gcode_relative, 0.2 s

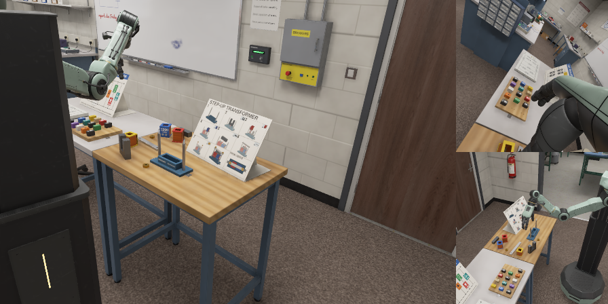R 536 -525 1274, 0 0 -100, 100 0 0, 115, tips 19 -13 147, 30 125 149, 8 126 150, -13 48 85. Base. Camera -904 105 1569, 66 -64 -40, -67 -74 7

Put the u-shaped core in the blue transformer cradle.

G91 G1 X-0.7 Y0.0 Z-2.6
M100 (thumb) 0.1 1.3 0.5
M100 (index) 0.5 -3.1 0.5
M100 (middle) -0.2 -1.5 0.0
M100 (ring) -0.1 1.3 -4.5
